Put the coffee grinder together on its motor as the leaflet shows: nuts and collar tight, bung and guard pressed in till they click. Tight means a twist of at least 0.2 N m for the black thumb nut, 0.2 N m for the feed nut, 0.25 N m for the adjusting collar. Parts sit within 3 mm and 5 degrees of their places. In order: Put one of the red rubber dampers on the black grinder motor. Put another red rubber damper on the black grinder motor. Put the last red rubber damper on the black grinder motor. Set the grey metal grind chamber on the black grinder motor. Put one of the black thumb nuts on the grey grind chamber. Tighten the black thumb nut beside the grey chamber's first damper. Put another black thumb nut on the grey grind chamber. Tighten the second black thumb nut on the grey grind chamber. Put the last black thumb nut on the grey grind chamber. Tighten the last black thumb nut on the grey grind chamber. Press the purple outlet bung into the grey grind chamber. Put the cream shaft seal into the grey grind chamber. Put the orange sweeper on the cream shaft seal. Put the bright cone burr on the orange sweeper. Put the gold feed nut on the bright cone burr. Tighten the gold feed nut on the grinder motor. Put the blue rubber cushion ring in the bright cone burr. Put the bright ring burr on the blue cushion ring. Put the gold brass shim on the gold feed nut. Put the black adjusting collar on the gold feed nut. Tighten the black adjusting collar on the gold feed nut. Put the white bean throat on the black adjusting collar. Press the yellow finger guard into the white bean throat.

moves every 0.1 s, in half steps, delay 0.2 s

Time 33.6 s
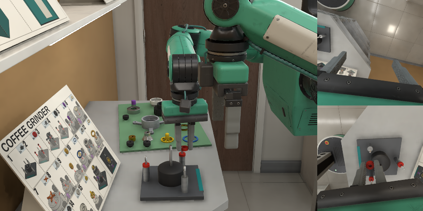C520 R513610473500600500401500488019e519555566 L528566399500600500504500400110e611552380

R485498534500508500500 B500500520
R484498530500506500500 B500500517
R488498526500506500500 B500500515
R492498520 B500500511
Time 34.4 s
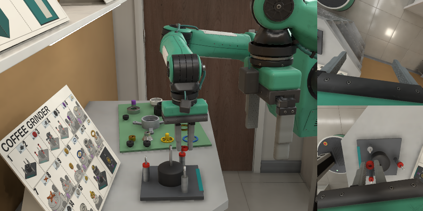C520 R513610473500600500401500487019e513554566 L542566390500600500513500401110e625552379

hold
hold
R502504498
R502512492
R502516490
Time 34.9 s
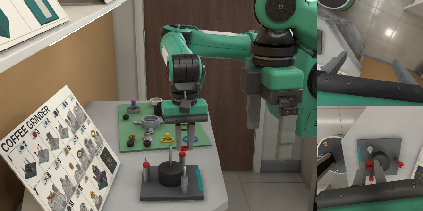C520 R513610473500600501401500488019e513555565 L542566390500600500513500401110e624552379

R500514490
R500514490
R500514490500500502500
R502508494
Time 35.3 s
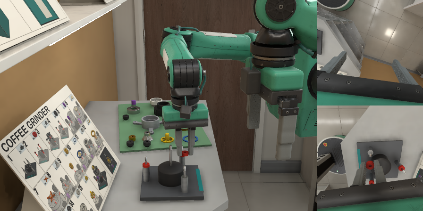C520 R513614470500600501401501488019e514557563 L542566390500600500513500401110e624552379

hold
R502498504500500500500
hold
hold
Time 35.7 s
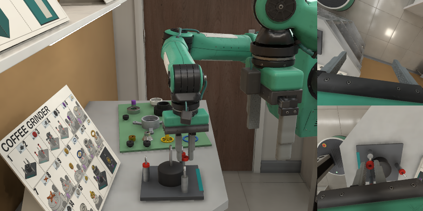C520 R513616469500600501401500488019e515557561 L542566390500600500513500401110e624552379

hold
R502500502
R502504502
R502506502
R502508502
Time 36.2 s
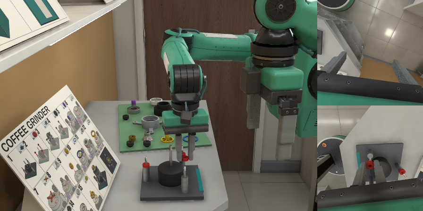C520 R513616469500600501401500488019e514557561 L542566390500600500513500401110e624552379

R502510502
R502510502
R502510502
R502510502
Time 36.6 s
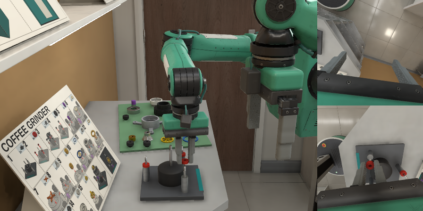C520 R513618469500600501401500488019e514559561 L542566390500600500513500401110e624552379

R502510502
R502508502
R502510502
R502512502
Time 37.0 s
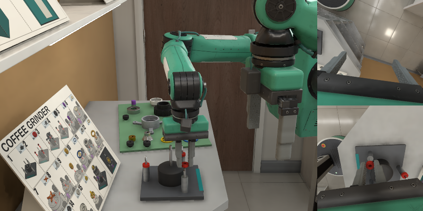C520 R513621469500600501401500488019e514560561 L542566390500600500513500401110e624552379

R502516502
R502520502
R502520502500500498500
R502510502
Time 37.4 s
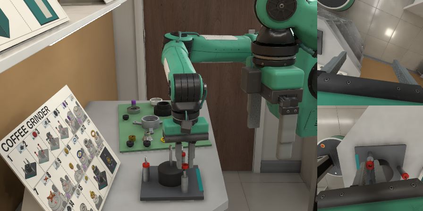C520 R513623469499600501401500488019e514561561 L542566390500600500513500401110e624552379

R502508502
R502514504
R502514502
R502510502
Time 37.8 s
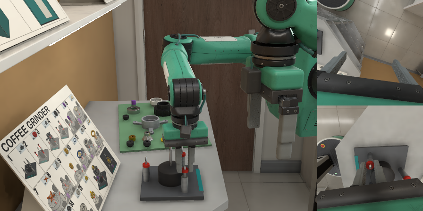C520 R513626469500600501401500488019e514563561 L542566390500600500513500401110e624552379

R502508502
R502510502
R502506502
R502502502
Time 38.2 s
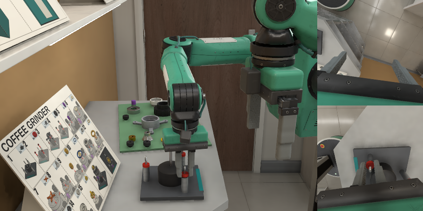C520 R513628469500600501401500488019e514564561 L542566390500600500513500401110e624552379

hold
hold
R502498502
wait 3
R502498502500500500514
R502498502500500500507
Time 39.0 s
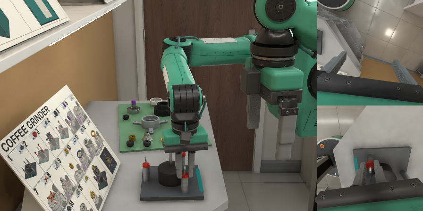C520 R513628469500600501401500488019e514564561 L542566390500600500513500401110e624552379

hold
hold
R502490502
R502470502
R502444506500496500500
